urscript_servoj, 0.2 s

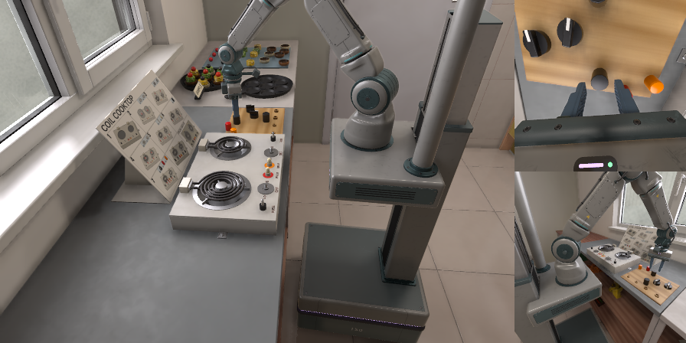R joints 23 34 5 105 -4 41 -34, 535 -164 64, 0 0 -100, -31 95 0, 41. Torso joints 483. Base. Camera 214 989 668, 17 -78 -60, -98 -18 -4
servoj([0.4036, 0.5954, 0.0923, 1.8337, -0.0772, 0.7126, -0.5882])
rq_move(160)
set_torso([0.483])
set_base([0.000, 0.000, 0.0000])

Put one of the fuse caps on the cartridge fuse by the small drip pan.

servoj([0.4021, 0.6261, 0.0887, 1.8365, -0.0809, 0.6790, -0.5865])
set_base([0.000, 0.000, -0.0005])
